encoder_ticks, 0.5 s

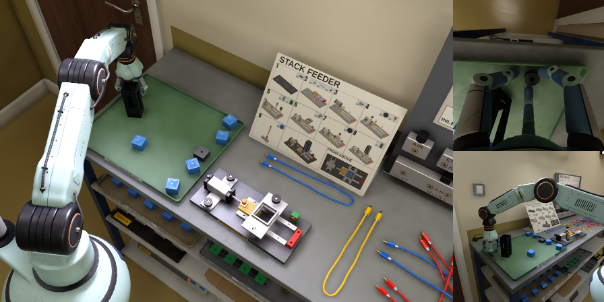R joints -29 59 53 -3 64 57, 584 327 923, 0 0 -100, 89 -45 0, 37, tips 0 -26 147, 23 13 147, -23 13 146. Torso joints 310. Base. Camera -181 -621 2104, 49 35 -80, 57 -82 -1
1720,2718,2647,2016,2773,2694,37,0,-26,147,23,13,147,-23,13,146,310,0,0,2048

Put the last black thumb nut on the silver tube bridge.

1722,2725,2633,2017,2780,2691,37,0,-26,146,23,13,147,-23,14,146,310,0,0,2048
